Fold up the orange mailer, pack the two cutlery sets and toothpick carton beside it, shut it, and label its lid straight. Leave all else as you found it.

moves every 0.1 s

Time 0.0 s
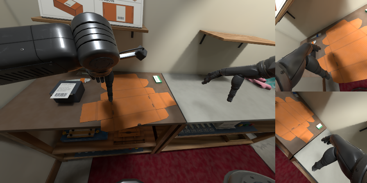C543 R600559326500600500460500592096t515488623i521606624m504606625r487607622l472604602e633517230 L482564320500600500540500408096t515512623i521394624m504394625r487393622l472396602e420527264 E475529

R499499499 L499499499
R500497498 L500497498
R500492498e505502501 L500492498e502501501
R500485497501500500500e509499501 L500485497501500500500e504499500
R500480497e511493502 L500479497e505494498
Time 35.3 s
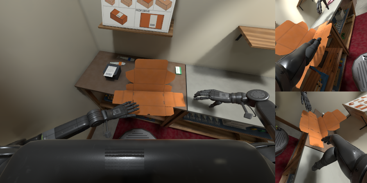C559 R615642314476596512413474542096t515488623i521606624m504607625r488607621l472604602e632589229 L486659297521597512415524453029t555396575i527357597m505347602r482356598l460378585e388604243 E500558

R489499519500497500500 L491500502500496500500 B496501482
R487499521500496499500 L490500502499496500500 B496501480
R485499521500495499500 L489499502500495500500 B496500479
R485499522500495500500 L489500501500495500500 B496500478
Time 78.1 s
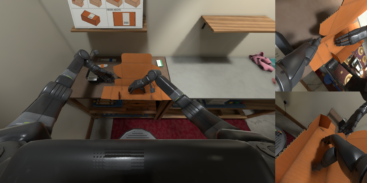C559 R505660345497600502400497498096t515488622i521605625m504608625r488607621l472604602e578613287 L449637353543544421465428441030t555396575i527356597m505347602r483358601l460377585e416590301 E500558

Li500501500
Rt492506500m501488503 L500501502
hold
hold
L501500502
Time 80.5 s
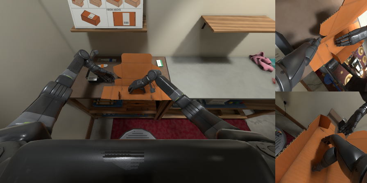C559 R505660345497600502400497498096t515487622i521605625m504607625r488607621l472604602e578613287 L449637353543544421465428441029t555396575i527357597m505347602r483358601l460377585e416590301 E500558

Rm501487502
hold
L508501501
L522503501
L528503497
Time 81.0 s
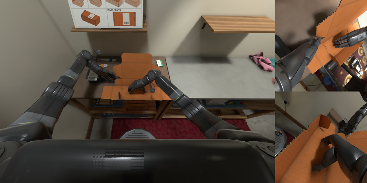C559 R505660345497600502400497498096t516487622i521605625m504607625r488607621l472604602e578613287 L455638353543544421465428441029t555396575i527357597m505347602r483358601l460377585e417591301 E500558

Rm500487503 L521502489
L511501483
Rt497506501m500486503 L503499478i500501501
L502496476
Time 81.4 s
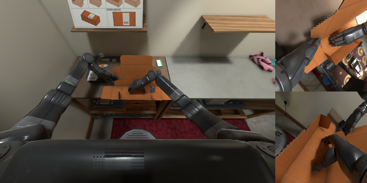C559 R505660344497600502400497498096t516487622i521605625m504607625r488607621l472604602e577613287 L458638346543544421465428440030t555396575i527356596m505347602r483358601l460377585e414597295 E500558

L504493476r500501500
L509491479499500500500r500498497e486505484
L515491482i501501502e490503488
L521493486
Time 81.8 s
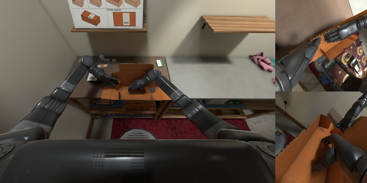C559 R505660344497600502400497498096t516486622i521605625m504607625r488607621l472604602e578613287 L462635337543545421466427440031t555396575i523354593m505347602r483359602l460377585e408599287 E500558

Rm500486504 L525495491i504502503
L527498497i504504505
L527501504i505504505
L524505512i504503503
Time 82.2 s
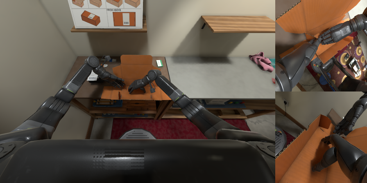C559 R505660345496600502400496498096t515487622i521605625m504607626r488607621l472604602e577613287 L472634336543544421465427441029t555396575i526358598m505347602r483359602l460377585e410601288 E500558

L520508518
Rm501486503 L514507516i502500500
L507504510i500498498
Li498498498m500499499
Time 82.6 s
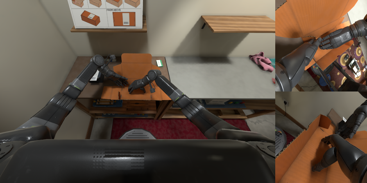C559 R505660345496600502400497498096t515487622i521605625m504607626r488607621l472604602e577613287 L477637341543544421465427441029t555396575i528358598m504347603r483359602l460377585e417601293 E500558

hold
hold
Rm500486502
Lm500499498
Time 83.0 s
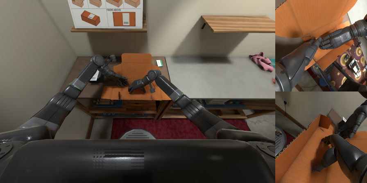C559 R505660345497600502400497498096t515487622i521605625m504607625r488607621l472604602e577613287 L477637341543544421465427441029t555396575i527357597m504347603r483359602l460377585e417601293 E500558

hold
hold
Rm501486503 Lm500499499
hold
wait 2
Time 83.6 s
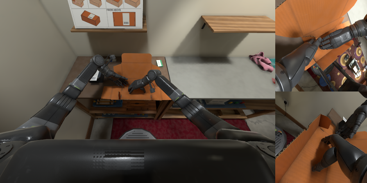C559 R505660345497600502400497498096t515487622i521605625m504607625r488607621l472604602e577613287 L477637341543544421465427441029t555396575i527357597m504347602r483359602l460377585e417601293 E500558

Rm501485503
L493497496
L481492485
L467491479m500499499
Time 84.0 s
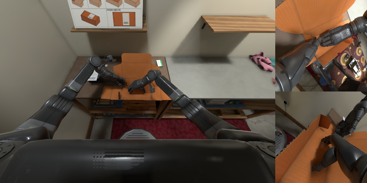C559 R505660344497600502400497498096t516487622i521605625m504607625r488607621l472604602e577613287 L472635337543544421465427441029t555396575i527357597m504347602r483359602l460377585e413601290 E500558

L458494480
L453497482
L453497480m500500501
L460500479503502499500
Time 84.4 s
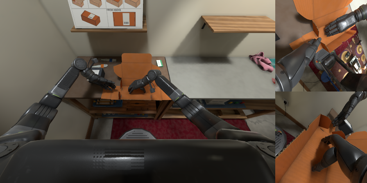C559 R505660345497600502400497498096t516487622i521605625m504607625r488607621l472604602e578613287 L453633328543545421465428440030t555396575i527357597m504346601r483359602l460377585e400600280 E500558

L473505482510505497500
Rm500485503 L484509485515506495500
L487511487516507494500
L488513487516507495500
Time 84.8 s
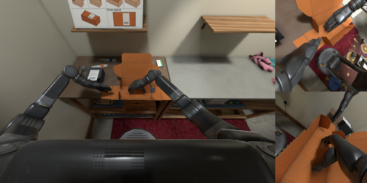C559 R505660345497600502400497498096t515487622i521605625m504607625r488607621l472604602e578613287 L445637322540557428455444430030t555396575i527357597m504346602r483359602l460377585e391599267 E500558

L488513488517507495500
L488513489517506494500
L488513490517506494500
L489514490516507495500
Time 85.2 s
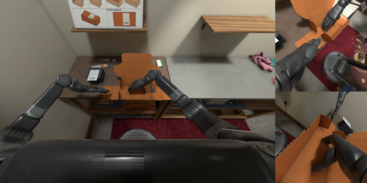C559 R505660345497600502400497498096t515487622i521605625m504607625r488607621l472604602e578613287 L440643317539571441444467424030t555396575i527357597m504346602r483359602l460377585e386598255 E500558

L489515492516507495500
L489515493517507494500
L489515494517506494500
L490515495517506495500
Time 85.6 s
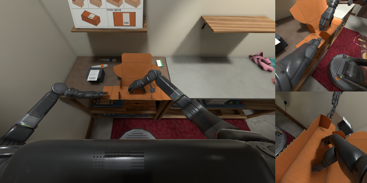C559 R505660345497600502400497498096t515487622i521605625m504607625r488607621l472604602e578613287 L435650314540580456435491424030t555396575i527357597m504346602r483359602l460377585e385599245 E500558

Rm501485504 L490515496516507495500
L490515497516507495500
L491515498517507494500
Rm501485503 L493512499514505496500
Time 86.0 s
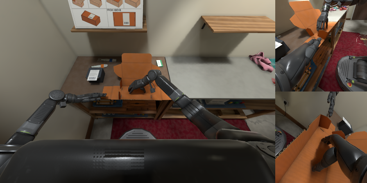C559 R505660345496600502400496498096t515487622i521605625m504606626r488607621l472604602e578613287 L431656313544586472429514431030t555396575i527357597m504346602r483359602l460377585e387602239 E500558

L497506500507503498500
hold
L501500502
Rm501485502
hold
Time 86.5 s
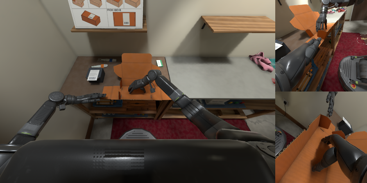C559 R505660345496600502400496498096t515487622i521605625m504606625r488607621l472604602e578613287 L430657313544586474428517433030t555396575i527357597m504346602r483359602l460377585e388603238 E500558

hold
hold
Rt497506501
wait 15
R506509501
R505501504
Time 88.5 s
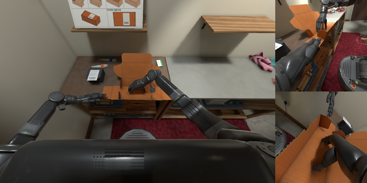C559 R506660345497600501400497497096t514490622i521605625m505606626r488607621l472604602e578613287 L430657313544586474428517433030t555396575i527357597m504346602r483359602l460377585e388603237 E500558

R503496499495501496500
R500494489493504497500t501499501m500488502
R496496476490505498500t502496501m500496501
R494498469489506499500m499509499
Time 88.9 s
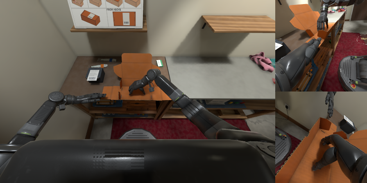C559 R505658338500600490400500503096t514488623i521605625m505593628r488607621l472604602e578613286 L430657312544586474428517433030t555396575i527357597m504346602r483359602l460377585e388603236 E500558

R494499469491505500500t502499500m499513498
R497500473494502500500m499511497
R499499476
R501499482499499500500
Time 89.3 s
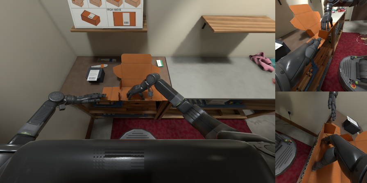C559 R503658327499599483400500506096t515488623i521605625m504606625r488607621l472604602e580616281 L430657312544586474428517433030t555396575i527357597m504346602r483359602l460377585e388603236 E500558

R504500500503497500500m500501500
R506500521508495500500
R507499533510495500500
R507500532510495500500
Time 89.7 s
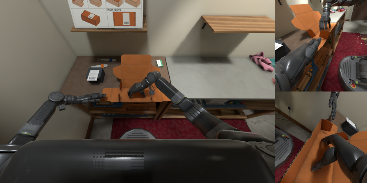C559 R505658336500600494400500500096t515488623i521605625m504606625r488607621l472604602e580614284 L430657313544586474428517433030t555396575i527357597m504346602r483359602l460377585e388603237 E500558

R506504524508496500500
R504508514505497500500
R502511505
R502513501
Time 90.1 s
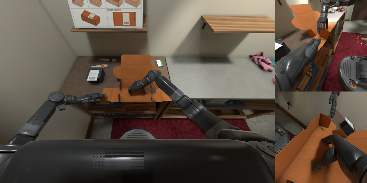C559 R506660342499600500400499496096t515488623i521605625m506606624r488607621l472604602e579613287 L430657313544586474428517433030t555396575i527357597m504346602r483359602l460377585e388603237 E500558

R502513500
hold
Rm497500502
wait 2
Rt499501500m496501502 L501508494507499501500
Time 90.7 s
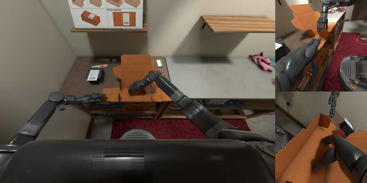C559 R506660342497600501400497495096t516487623i521605625m506605624r488607621l472604602e579613287 L430657313544586474428517433030t555396575i527357597m504346602r483359602l460377585e388603237 E500558

L501516486514497502500
R503512499m495502502 L500521482518496503500
Rm495502502 L500520483518496503500e513506461
Rt499502501m495502502 L500520484519496503500e518508463
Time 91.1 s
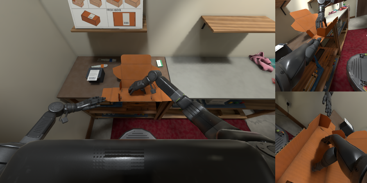C559 R506660342497600501400497495096t515487622i521605625m505606625r488607621l472604602e579613287 L430664307542591497430530435030t555396575i527357597m504346602r483359602l460377585e391605223 E500558

R502512500499501496500 L499520486519496503500
L499521488518496503500
L499523490517496503500
Rt500502500m495503501 L499530494513497503500
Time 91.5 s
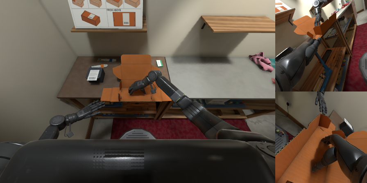C559 R506660342497600501400497495096t515487623i521605625m505606625r488607621l472604602e579613287 L429673303538590523432544441030t555396575i527357597m504346602r483359602l460377585e402611211 E500558

L499536500508499502500
L500531511
L500521522501500500500
Rt501502501m495503501 L500506527
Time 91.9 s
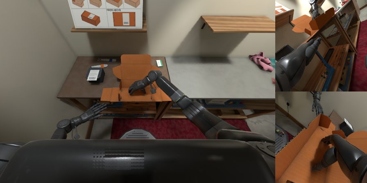C559 R506660342497600501400497495096t515488622i521605625m505606625r488607621l472604602e579613287 L429685306536588530432547444030t555396575i527357597m504346602r483359602l460377585e409618217 E500558

Rm494503501 L501494526
L501478517498501502500
Rt500503500 L501464509497502503500e477484494
L503458504497503504500m500503503e473479491
